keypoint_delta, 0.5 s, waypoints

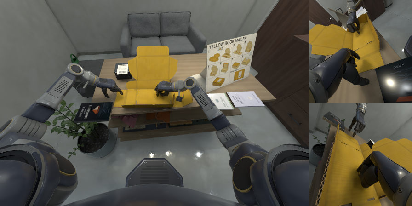R 25 540 453, -34 93 13, -87 -36 33, 0, tips 21 44 80, 17 48 124, 6 44 74, -10 40 66, -22 39 60. L -258 517 434, 11 99 3, -97 12 -22, 52, tips 15 0 125, 15 -91 125, 6 -44 74, -10 -40 66, -22 -39 60. Base. Head 0 54. Camera 554, 0 81 58, 100 0 0

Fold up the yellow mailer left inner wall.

R496516502505501497505502497t500499500i498507502m501499500r500501500l501500501 L503512502508498501481504495t500490490i500510486m500500500r500500500l500501500 B500500500
